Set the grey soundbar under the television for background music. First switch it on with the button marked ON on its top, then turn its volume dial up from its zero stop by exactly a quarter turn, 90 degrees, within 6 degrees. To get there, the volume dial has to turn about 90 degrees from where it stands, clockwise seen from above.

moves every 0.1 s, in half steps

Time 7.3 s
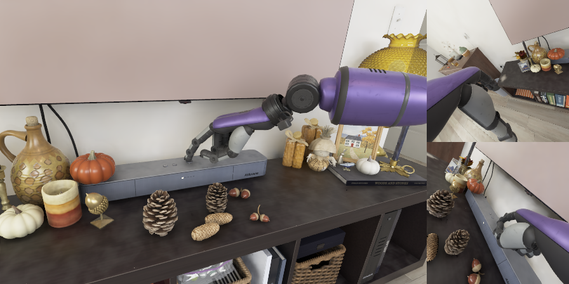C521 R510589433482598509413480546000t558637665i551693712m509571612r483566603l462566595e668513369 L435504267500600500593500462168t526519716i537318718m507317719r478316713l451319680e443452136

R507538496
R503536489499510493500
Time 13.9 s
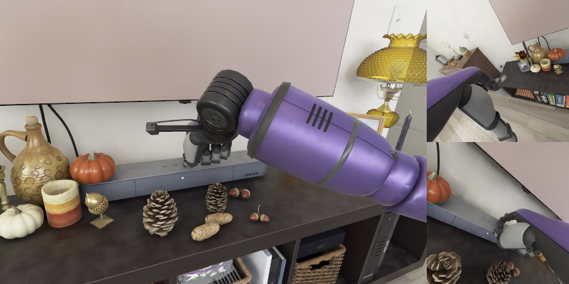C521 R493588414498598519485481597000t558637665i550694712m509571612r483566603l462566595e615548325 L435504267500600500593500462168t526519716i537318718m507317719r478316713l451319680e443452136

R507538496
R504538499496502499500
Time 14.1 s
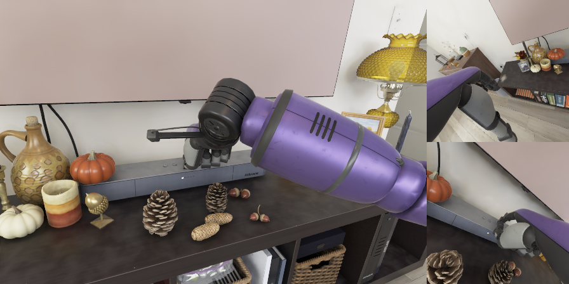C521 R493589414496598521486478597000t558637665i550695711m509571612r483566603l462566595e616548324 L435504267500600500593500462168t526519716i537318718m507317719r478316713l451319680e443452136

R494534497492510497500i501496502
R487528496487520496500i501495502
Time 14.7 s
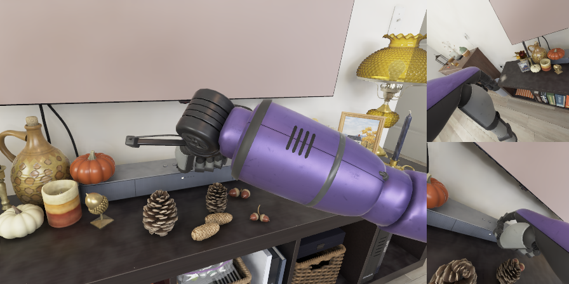C521 R489591413497597525500475597000t558637665i550696711m509571612r483566603l462566595e607549319 L435504267500600500593500462168t526519716i537318718m507317719r478316713l451319680e443452136

Ri500491504
Ri500491504
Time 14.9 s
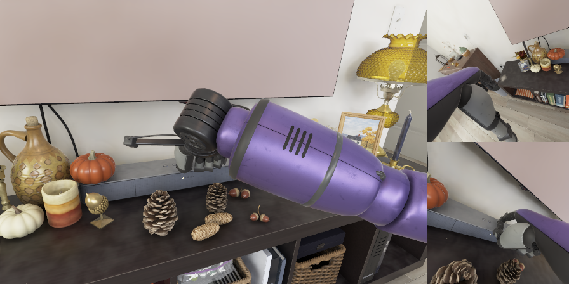C521 R489591413498597525500475597000t558637665i550695711m509571612r483566603l462566595e606548319 L435504267500600500593500462168t526519716i537318718m507317719r478316713l451319680e443452136

R504518501i500490504
R504488501i500490504
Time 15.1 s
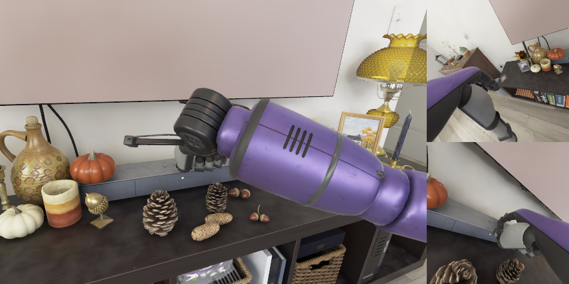C521 R489590413498597525500475597000t558637665i550695711m509571612r483566603l462566595e606548319 L435504267500600500593500462168t526519716i537318718m507317719r478316713l451319680e443452136

R507456501i500489504e462480527
R518444487e476486521
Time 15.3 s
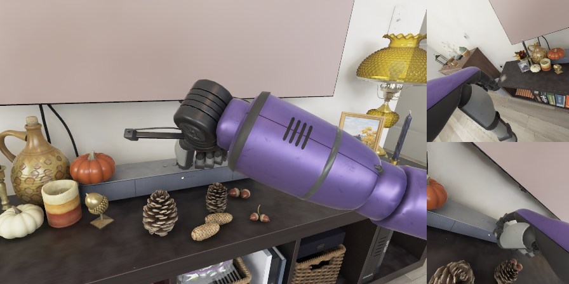C521 R490587413499598522500478598000t558637665i550687714m509571612r483566603l462566595e605548321 L435505267500600500593500462168t526519716i537318718m507317719r478316713l451319680e443452136

R533444470i500499500
R545446458i500506498
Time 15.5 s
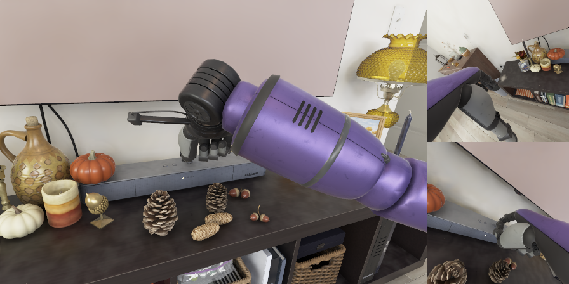C521 R494579408499598519499481598000t558637665i550685715m509571612r483566603l462566595e609549320 L435504267500600500593500462168t526519716i537318718m507317719r478316713l451319680e443452136

R552434456i500507497
R554422458
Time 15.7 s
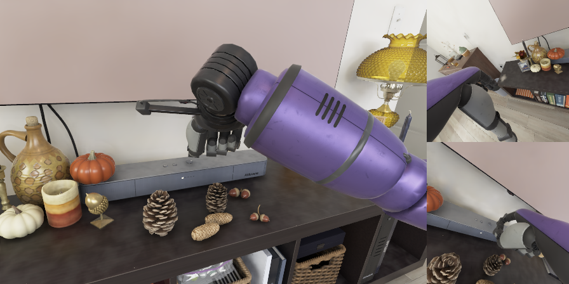C521 R498574405499598519499481598000t558637665i550690713m509571612r483566603l462566595e611549319 L435504267500600500593500462168t526519716i537318718m507317719r478316713l451319680e443452136

R550420462e496496507
R540432472i500501500
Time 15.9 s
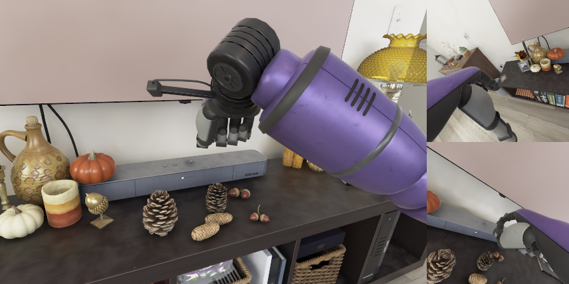C521 R504565401498598519499481598000t558637665i550692712m509571612r483566603l462566595e613550319 L435504267500600500593500462168t526519716i537318718m507317719r478316713l451319680e443452136

R531448480
R518472487
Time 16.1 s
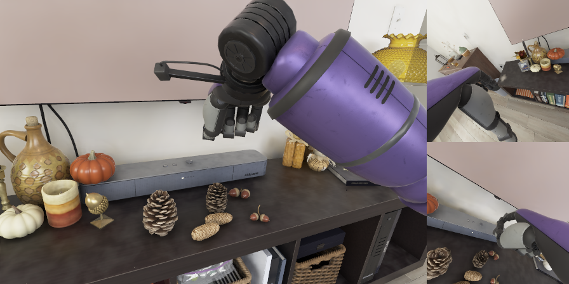C521 R507559398498598519499481598000t558637665i550692712m509571612r483566603l462566595e614550319 L435504267500600500593500462168t526519716i537318718m507317719r478316713l451319680e443452136

R507490496
hold
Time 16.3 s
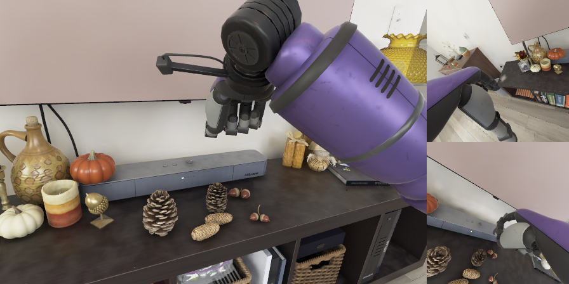C521 R508558397499598518499482598000t558637665i550692712m509571612r483566603l462566595e613550319 L435504267500600500593500462168t526519716i537318718m507317719r478316713l451319680e443452136

hold
hold
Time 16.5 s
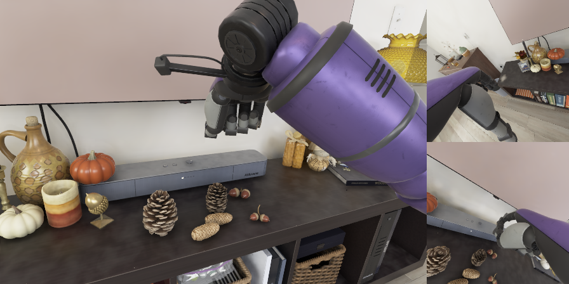C521 R508559398500598518499482598000t558637665i550692712m509571612r483566603l462566595e613550319 L435504267500600500593500462168t526519716i537318718m507317719r478316713l451319680e443452136

hold
R503496500
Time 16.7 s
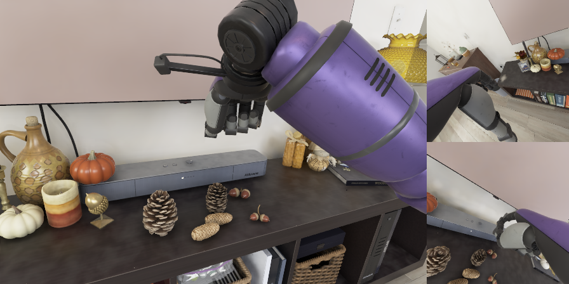C521 R508558398500598518499482598000t558637665i550692712m509571612r483566603l462566595e612550319 L435504267500600500593500462168t526519716i537318718m507317719r478316713l451319680e443452136

hold
hold
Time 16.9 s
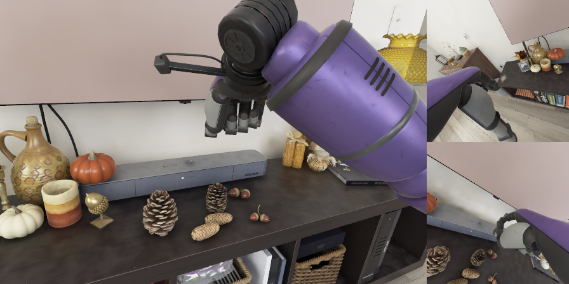C521 R508558398500598518499482598000t558637665i550692712m509571612r483566603l462566595e612549320 L435504267500600500593500462168t526519716i537318718m507317719r478316713l451319680e443452136

R501498499
hold
